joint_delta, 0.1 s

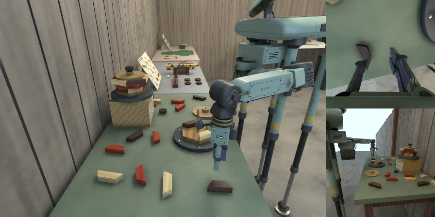R joints -88 108 94 81 72 89 46, 627 421 75, 0 0 -100, -62 -78 0, 47. Torso joints 609. Base. Camera 943 905 531, -23 -88 -42, -96 27 -4

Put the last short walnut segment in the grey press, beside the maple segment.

R533488524422509495454500 B500500500
